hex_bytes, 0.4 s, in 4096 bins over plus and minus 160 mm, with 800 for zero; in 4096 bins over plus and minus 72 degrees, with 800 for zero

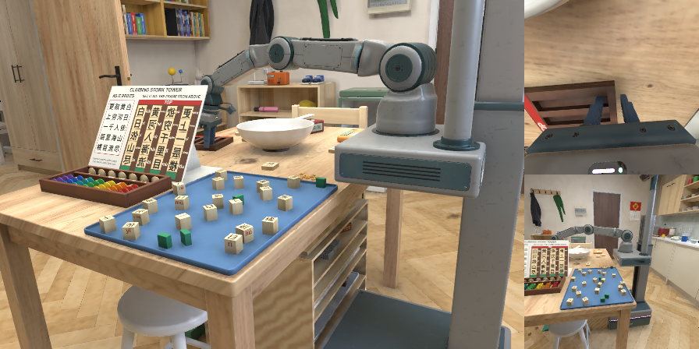R -219 305 1497, -15 99 6, -33 1 -94, 32. Base. Camera 334, -1 28 96, 100 5 0

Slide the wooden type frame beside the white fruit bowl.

8047FE821800800800B5D800800800
